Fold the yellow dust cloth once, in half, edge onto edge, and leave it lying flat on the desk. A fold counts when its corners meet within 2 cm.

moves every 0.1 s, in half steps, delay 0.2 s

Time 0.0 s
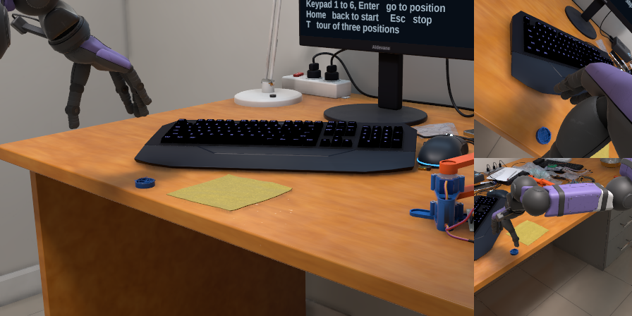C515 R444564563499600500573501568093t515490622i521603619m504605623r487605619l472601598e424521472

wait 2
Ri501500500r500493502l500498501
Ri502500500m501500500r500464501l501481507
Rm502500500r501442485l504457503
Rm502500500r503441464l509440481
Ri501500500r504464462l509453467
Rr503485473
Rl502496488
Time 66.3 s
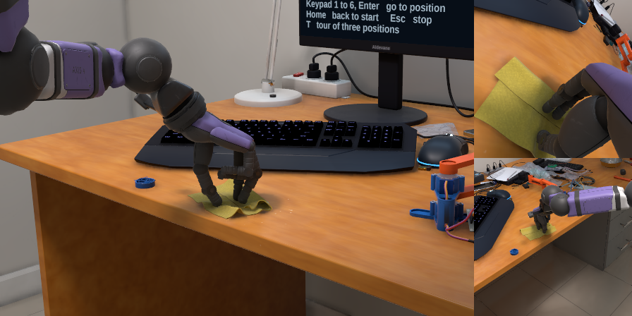C515 R493590531503600493592499539022t514529622i524565623m506566623r492531578l482532570e438529452

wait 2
Ri500501499
Rt501500500
R500504500
R500506500i500500501
Rt501501500i500504501m500499500
Rt501507499i500501500m500496499r500500499l501500500
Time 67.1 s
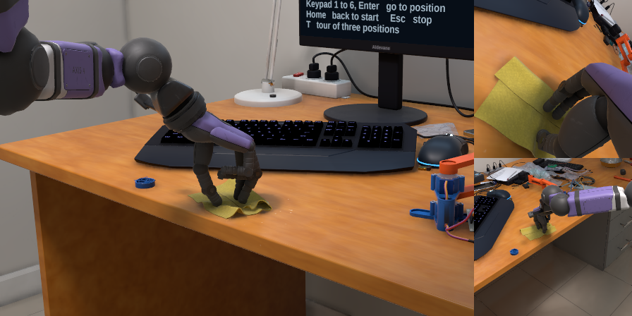C515 R493590531503600494592499539023t514529622i524567622m506566623r492531578l482532570e438529452

Rt502511497i500499499m500494498r500499496l501499496
R501506497t501507499i500499500m500496499
Rt500502500m500499500r500499496l501499496
R498504497500500500500t500498501i500501500r500499496l501500497
Rr500499496
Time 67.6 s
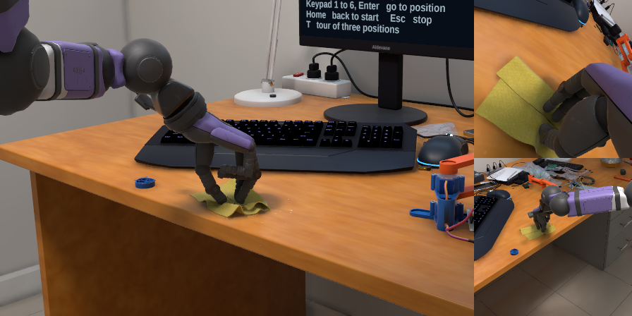C515 R493590531504600494592499539011t516537620i523566623m506561622r492530575l482531566e438529452

Rr500500498l501500500
R502504499t499495501i500503501m500504501l500500502
R504504500t499484502i500511501m500514502r499501503
R504504500t500476502i500518501m500521501l499501504
R504506500t500477501i501517500m500520500r500501503
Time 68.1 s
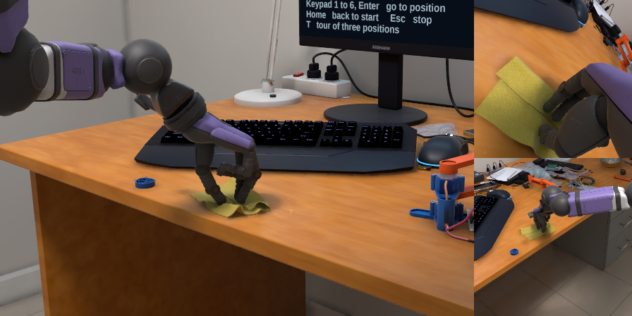C515 R494590532504600494592499539021t515532621i523569623m506566623r492530573l483531565e438529451

R504506500t500479500i501513499m500515499r500501503
R504506500t500482499i500509498m500506499l500501502
R503506498t501485499r500500502l500500503
R503506498t501497500i500503500m500498500r500500501
R504504500t501510500i500497501m500494500r500499498l501500499
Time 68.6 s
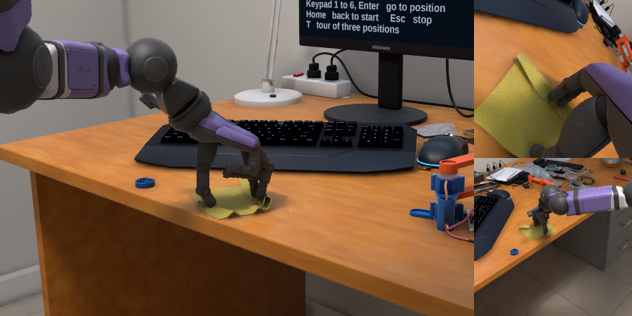C515 R495590532504600494592499539066t515507621i524588622m506587623r491531578l482532569e439529453

R504504500t501518499i500493501m500491499r500499496l502499496
R505504501t501517499i500493501r500499496
R505504501t501512499i500494500m500495499r500499496l502499496
R505504501t500503500i500496500m500499500r500499496l501500496
R504504500t500498501i500499500r500499496l501500496
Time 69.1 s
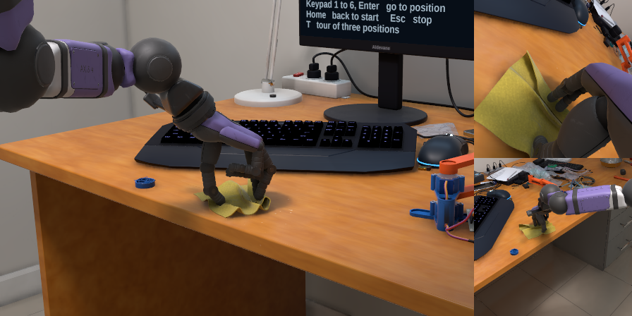C515 R497590533504600494592499539042t516523620i523583624m506578622r492530574l483531566e439529453

Rt499496501i500499500m500500501r500499496l501500496
R502504499t499496501r500499496
Ri500499500m500499501r500500497l500501500
Rr500501499l500500503
R499500498t500497501r500501501l500500504
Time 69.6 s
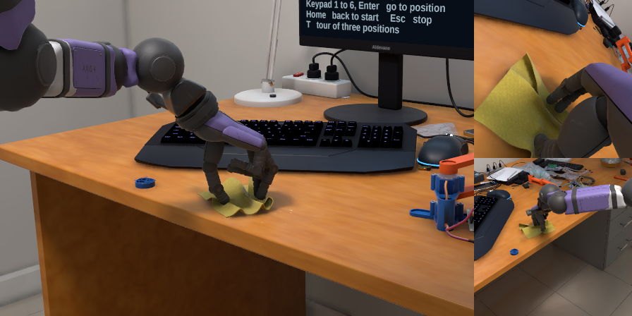C515 R498590533504600494592499539041t516522621i523580623m506577623r492529569l483531560e440528454

R499494498r500501503l500500505
R502488499r499501503l500501505
R502480499t500498500r499500502l500501504
R502472499t500491500i500504500m500508500r500501504l499501506
R495470499t500491500i500505499r500501503
R489472497m500507500r500501503
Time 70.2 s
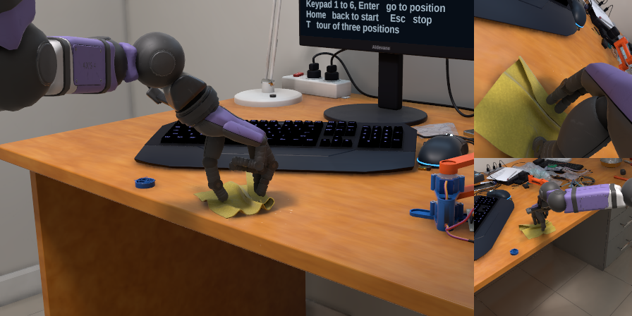C515 R498586533504600494592499539048t515517622i523581623m506578623r491531575l482531567e440528454

R491484496
R496496498
hold
hold
R495496519501502502500t500506500i500490500m500493500
